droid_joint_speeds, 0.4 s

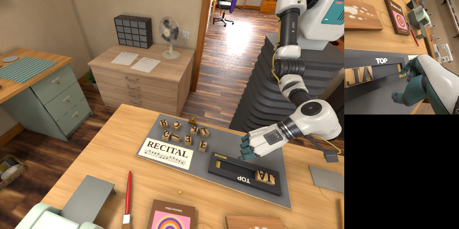R joints 40 -2 54 -43 -85 53, 573 -328 76, -23 -20 -95, 55 -83 4, 32, tips 15 14 125, 15 79 126, 7 43 74, -10 40 66, -22 39 59. Torso joints 458. Base. Camera 908 -552 559, -70 -9 -70, -15 99 2

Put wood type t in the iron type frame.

[-0.10, 0.14, 0.22, 0.19, -0.34, 0.89, 0.67, 0.000, 0.000, 0.000, 0.000, 0.000, 0.000, 0.000, 0.000, 0.000, 0.000, 0.000, 0.000, 0.000, 0.000, 0.000, 0.000, 0.000, 0.000, 0.000]
